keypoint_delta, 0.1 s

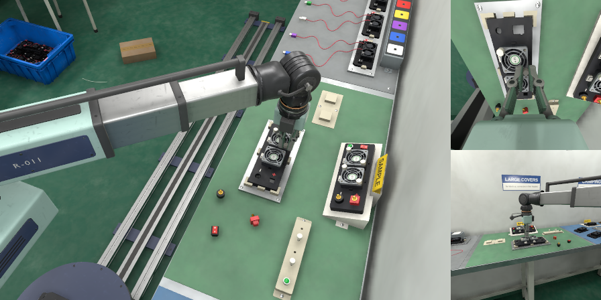R 152 736 588, 2 100 1, 93 -1 -37, 10. Base. Camera 796, 0 79 61, 100 0 0

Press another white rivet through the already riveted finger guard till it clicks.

R500514500510500496490500504 B500500500
